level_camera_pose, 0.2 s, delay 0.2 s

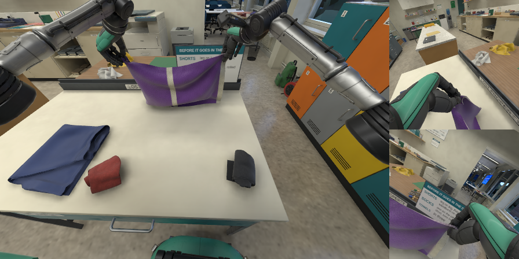R 118 185 577, -19 91 36, -6 -37 93, 0, tips 17 37 125, 21 51 126, 6 47 125, -13 46 122, -28 49 110. L -296 179 568, 3 91 42, 100 0 -7, 0, tips 19 -42 124, 23 -55 127, 7 -49 125, -12 -47 122, -28 -49 109. Base. Head 6 36. Camera 1231, -1 73 68, 100 2 0
R530546394481591536494463593000t500500500i500500500m500500500r500500500l500500500 L426545392503591542600500493000t500500500i500500500m500500500r500500500l500500500 B500500500 E500500

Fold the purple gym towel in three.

R533554384479592534486463592000t503538480i498477489m500489494 L429553382503591542600500493000t502463479i495528487m498511494 E499500
